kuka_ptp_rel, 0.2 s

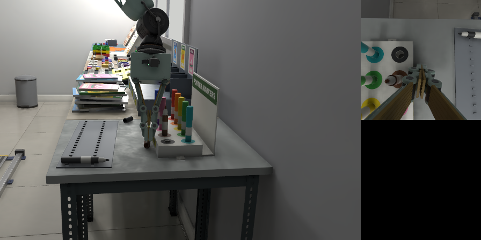R joints 13 64 76 -33 43 110, 930 -337 44, -5 -37 -93, -99 13 0, 0. Torso joints 194. Base. Camera 823 -1379 388, 18 94 -27, 98 -18 4

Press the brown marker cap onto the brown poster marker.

PTP_REL {A1 0.06, A2 -0.65, A3 1.76, A4 -0.69, A5 -0.95, A6 0.87}
